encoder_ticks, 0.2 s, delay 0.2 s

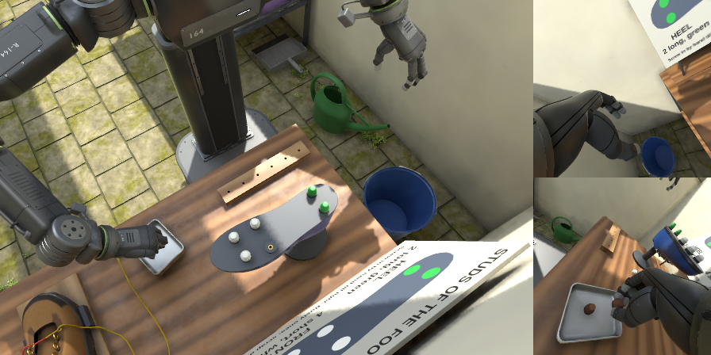R joints 83 81 -106 96 126 -55 -80, 424 -367 75, -1 0 -100, 24 97 0, 10, tips 13 28 104, 20 52 105, 5 50 104, -9 36 47, -18 35 42. L joints 140 53 -128 133 76 -76 96, 450 205 286, 0 0 -100, -95 -32 0, 53, tips 13 -7 104, 20 -72 106, 5 -72 105, -8 -34 55, -18 -33 50. Torso joints 700. Base. Camera 762 -246 864, -39 20 -90, 52 86 -4
2997,2969,845,3138,3487,1422,1139,10,13,28,104,20,52,105,5,50,104,-9,36,47,-18,35,42,3637,2646,596,3558,2911,1186,3141,53,13,-7,104,20,-72,106,5,-72,105,-8,-34,55,-18,-33,50,700,0,0,2048

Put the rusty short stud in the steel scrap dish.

2984,2967,843,3133,3492,1438,1130,0,14,42,100,18,42,101,5,46,104,-9,36,47,-18,35,42,3637,2646,596,3558,2911,1186,3141,53,13,-7,104,20,-72,106,5,-72,105,-8,-35,55,-18,-32,49,700,0,0,2048
